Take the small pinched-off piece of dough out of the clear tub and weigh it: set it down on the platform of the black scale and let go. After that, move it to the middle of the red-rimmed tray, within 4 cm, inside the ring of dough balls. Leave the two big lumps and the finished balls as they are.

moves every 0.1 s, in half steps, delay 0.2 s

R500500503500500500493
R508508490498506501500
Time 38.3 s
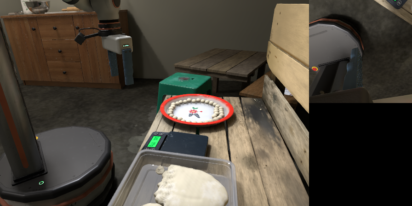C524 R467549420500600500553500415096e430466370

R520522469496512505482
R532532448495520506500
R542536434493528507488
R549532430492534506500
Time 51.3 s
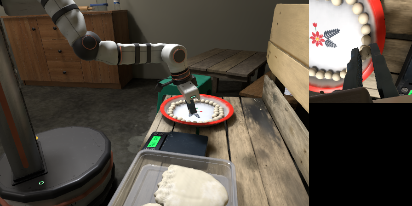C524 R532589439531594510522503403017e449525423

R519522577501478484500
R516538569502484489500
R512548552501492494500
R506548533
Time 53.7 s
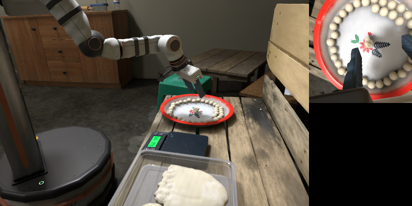C524 R536581463541589519541500409081e448525435

hold
hold
hold
hold
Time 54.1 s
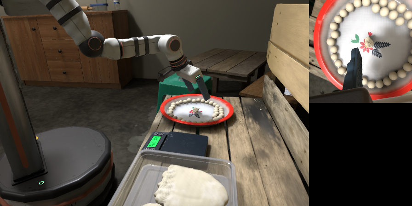C524 R536581463541589519542500409096e448525435

hold
hold
hold
hold
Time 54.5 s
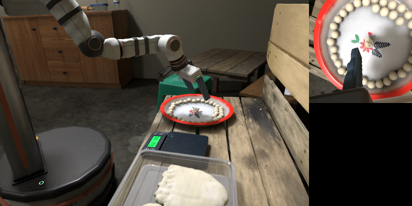C524 R536581463541589519542500409096e448525435

hold
hold
hold
hold
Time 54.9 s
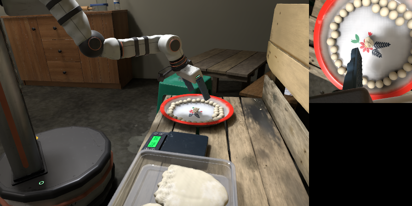C524 R536581463541589519542500409096e448525435

done
